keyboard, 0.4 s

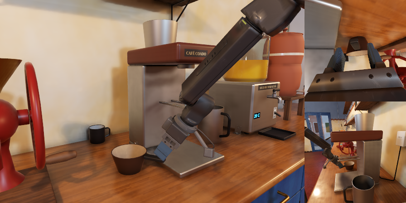R 37 242 562, -52 82 23, -41 0 -91, 56. Camera 333, 0 16 99, 100 1 0

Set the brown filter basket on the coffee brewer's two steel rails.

> a16 f34 w8 x14
